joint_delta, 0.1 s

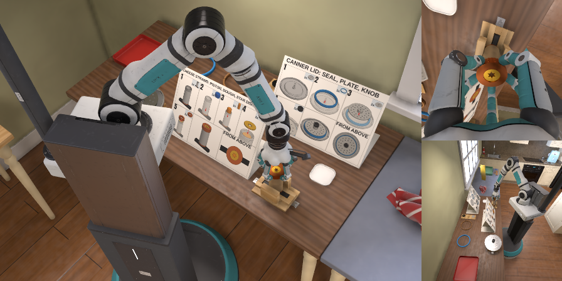R joints 75 43 115 0 22 166, 177 -441 149, 0 0 -100, -48 87 0, 53, tips 0 -34 146, 33 -11 146, 20 28 146, -20 28 146, -33 -10 146. Torso joints 861. Base. Camera -732 -573 1483, 58 23 -78, 26 -96 -9

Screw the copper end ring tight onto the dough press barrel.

R500502500498499498502t500499500i501500500m500501500r500501500l499500500
